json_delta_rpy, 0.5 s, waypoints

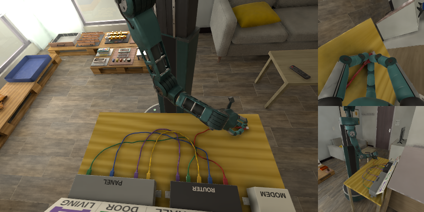R 5 464 20, -39 68 -62, 60 70 39, 6, tips 0 -14 152, 3 2 150, -14 8 152. Base. Camera 454 368 684, -42 -39 -82, -57 82 -10

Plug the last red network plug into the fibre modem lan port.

{"arm": {"position": {"x": 23.7, "y": 16.6, "z": 52.7}, "rotation": {"roll": 1.1, "pitch": 0.3, "yaw": -16.1}, "grip": 0.00, "thumb": {"thumb_x": 0.0, "thumb_y": 7.0, "thumb_z": -4.0}, "index": {"index_x": -3.1, "index_y": -1.7, "index_z": -1.2}, "middle": {"middle_x": 10.1, "middle_y": -6.1, "middle_z": -5.1}}}
